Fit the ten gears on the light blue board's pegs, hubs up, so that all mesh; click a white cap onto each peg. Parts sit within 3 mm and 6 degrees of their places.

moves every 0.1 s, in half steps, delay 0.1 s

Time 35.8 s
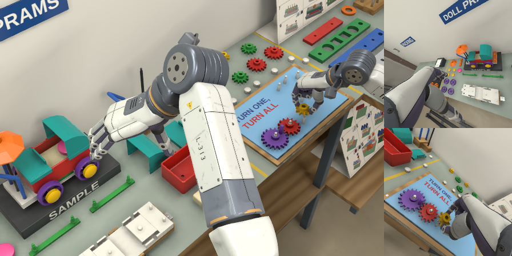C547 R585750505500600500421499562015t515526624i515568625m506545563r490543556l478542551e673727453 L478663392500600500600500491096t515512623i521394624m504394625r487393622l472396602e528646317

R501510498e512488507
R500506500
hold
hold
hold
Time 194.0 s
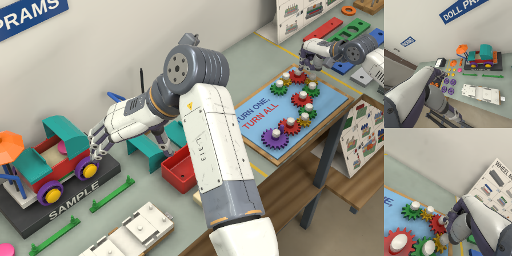C547 R590752553476595518441471575000t521544580i517546624m506544574r490540566l478538560e668727464 L478663392500600500600500491096t515512623i521394624m504394625r487393622l472396602e528646317

R460488476i499503501
R460496473i500502501
R465504480
R473514486i500501500
R485524493i500499500
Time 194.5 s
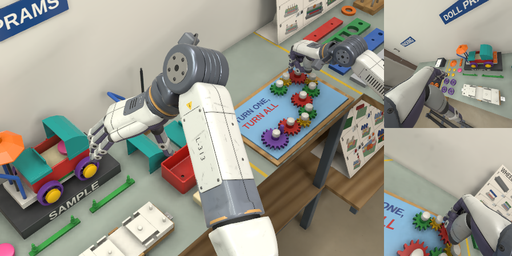C547 R581751548476596517441471575000t521544580i517549625m506544574r490540566l478538560e663730464 L478663392500600500600500491096t515512623i521394624m504394625r487393622l472396602e528646317

R494530495
R501534496i500498500
R503540500i500499500
R502542501
hold
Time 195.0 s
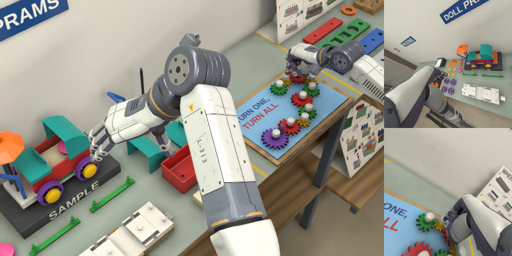C547 R579753547474595520441469574000t521544580i517549625m506544574r490540566l478538560e662731462 L479662391500600500600500491096t515512623i521394624m504394625r487393622l472396602e528646317

Ri500498499
hold
Ri501496499
R502528501i501494498
R502506501i501496499
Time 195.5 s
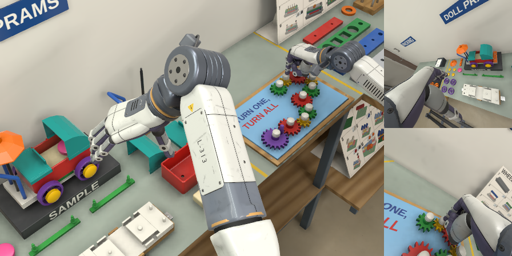C547 R579753547474594520441468574000t521544580i517550625m506544574r490540566l478538560e662732462 L479663391500600500600500491096t515512623i521394624m504394625r487393622l472396602e528646317

R497492498
R488488486i501495498
R481486472
R477490464i500501500
R478500467
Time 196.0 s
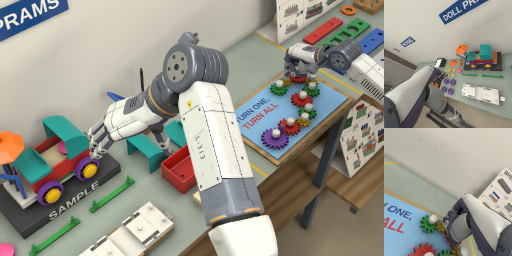C547 R577751543476595517441471575000t521544580i518545623m506544574r490540566l478538560e661732462 L478663392500600500600500491096t515512623i521394624m504394625r487393622l472396602e528646317

R480510474i500501500
R485520483i500499500
R495528491
R500530497i499501501
R501540498
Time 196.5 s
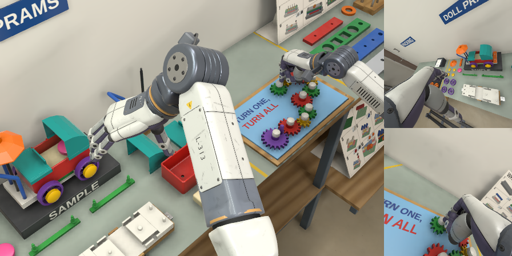C547 R573752539475595518441470575000t521544580i518546624m506544574r490540566l478538560e659735458 L478663392500600500600500491096t515512623i521394624m504394625r487393622l472396602e528646317

R502542501i500502501
hold
hold
hold
R499518502
R499494502i499502500e494500508
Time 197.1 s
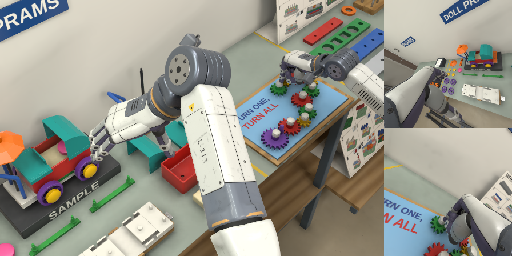C547 R574752538474594520441468574000t521544580i517548624m506544574r490540566l478538560e659735457 L479662391500600500600500491096t515512623i521394624m504394625r487393622l472396602e528646317

R499464504495500493500
R500432503495500493500i499501500
R511406499490500487500i500497499
R524394496485502480500
R538396494482502475500
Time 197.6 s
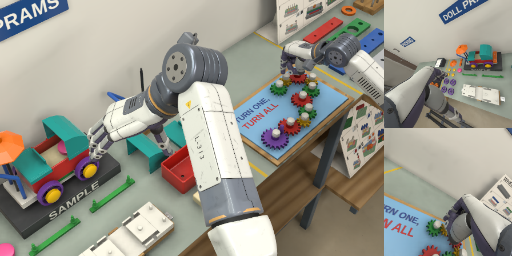C547 R574742538480597515440476576000t521544580i517549625m506544574r490540566l478538560e658732465 L478663392500600500600500491096t515512623i521394624m504394625r487393622l472396602e528646317

R546410493482500475500
R547432492485500478500i500499500
R542450492488500483500
R525474494493500489500i500501500
R510490497i500502501
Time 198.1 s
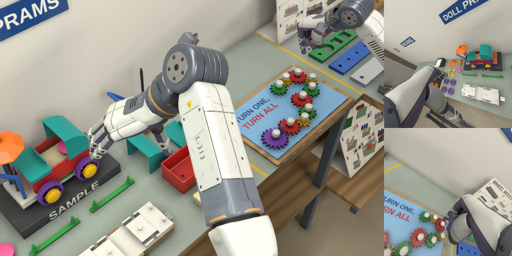C547 R585722536498600502438497578000t521544580i517546624m506544574r490540566l478538560e660721482 L478663392500600500600500491096t515512623i521394624m504394625r487393622l472396602e528646317

R500500500498500499500
Ri500500501
Ri499500500
Rt500501502i499503501m500500501
Rt499498518i499517504m500501510r500499505l500500501
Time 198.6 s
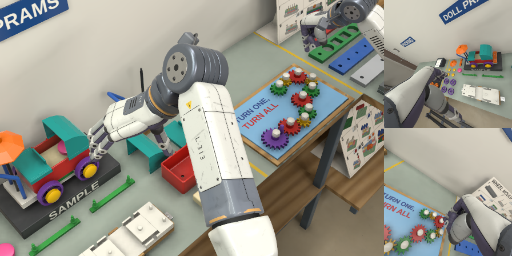C547 R587720536500600500438500578000t521544580i517547624m506544574r490540566l478538560e660720484 L478663392500600500600500491096t515512623i521394624m504394625r487393622l472396602e528646317

Rt496481538i500538504m499513534r499502526l501498514
Rt495458540i503546500m498543547r497528550l499511538
Rt495449523i504539496m498557537r497557548l494543546
Rt498466506i504522496m499548515r499557526l494564526
Rt499483498r500539504l496552502
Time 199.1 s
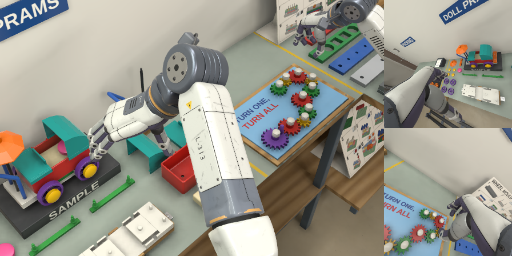C547 R587720536500600500438500578068t516506626i519596627m504582624r487566618l476551601e660720484 L478663392500600500600500491096t515512623i521394624m504394625r487393622l472396602e528646317

Rt500493498m500508499l500520495
Rr500508499l500508496
hold
Rl499506497
Rl500503499
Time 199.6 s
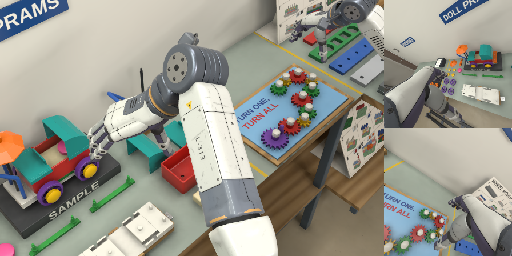C547 R587720536500600500438500578096t515488623i521605624m504606626r488607622l472602604e660720484 L478663392500600500600500491096t515512623i521394624m504394625r487393622l472396602e528646317

hold
hold
hold
hold
hold
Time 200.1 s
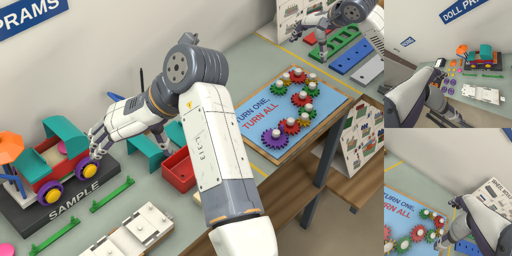C547 R587720536500600500438500578096t515488623i521605624m504606625r488607622l472603603e660720484 L478663392500600500600500491096t515512623i521394624m504394625r487393622l472396602e528646317

hold
hold
hold
hold
hold
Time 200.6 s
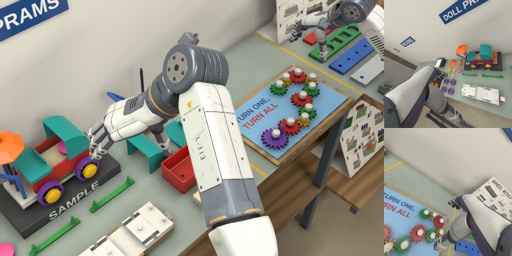C547 R587720536500600500438500578096t515488623i521605624m504606625r488607622l472603603e660720484 L478663392500600500600500491096t515512623i521394624m504394625r487393622l472396602e528646317

done
